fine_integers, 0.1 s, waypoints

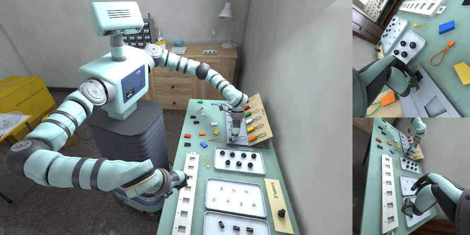R 503 -361 163, 1 0 -100, 50 87 1, 15, tips 14 20 91, 14 59 91, 5 36 62. L 609 76 23, 2 16 -99, -27 95 15, 0, tips 15 -29 91, 15 -46 92, 6 -36 59. Base. Camera 659 -618 688, -37 69 -62, 90 42 -6
50277,-36112,16264,8088,30307,86,1488,1394,2000,9088,1436,5851,9133,503,3645,6213,60913,7611,2344,-4245,30603,2494,0,1503,-2865,9092,1548,-4598,9224,565,-3643,5916,0,0,0

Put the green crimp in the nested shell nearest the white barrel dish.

50242,-36073,16239,8101,30364,72,1509,1395,1939,9085,1433,5856,9129,504,3646,6224,60905,7577,2192,-4220,30539,2547,111,1439,-3171,8989,1543,-4362,9108,558,-3642,5904,7,18,-4
